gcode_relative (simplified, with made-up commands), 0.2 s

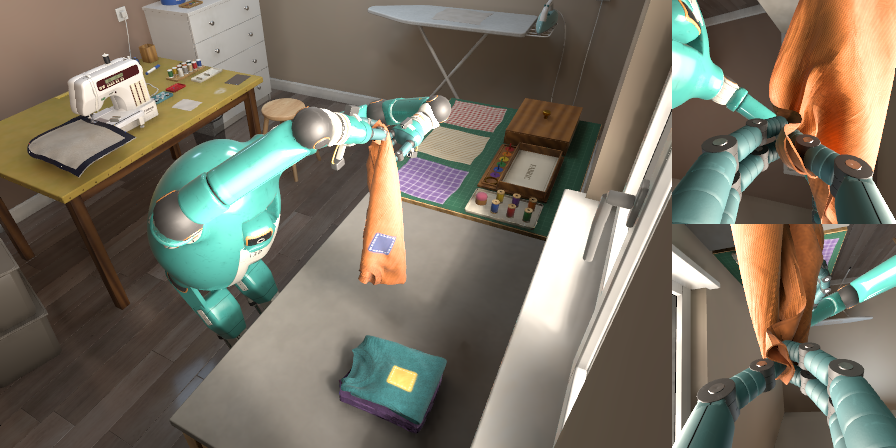R 514 14 565, 8 90 -43, -99 11 3, 0, tips 0 -5 146, 12 4 148, -12 5 147. L 463 130 413, -30 -92 -25, 94 -33 7, 0, tips 0 7 146, 12 -5 148, -12 -4 147. Base. Camera 936 -832 1066, -42 66 -62, 86 50 -5

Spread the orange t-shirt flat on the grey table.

T1 G91 G1 X-7.0 Y2.2 Z-5.2 A-0.4 B2.4 C-1.3 S0.0
T2 G91 G1 X11.7 Y13.8 Z14.6 A1.4 B-6.8 C1.7 S0.0
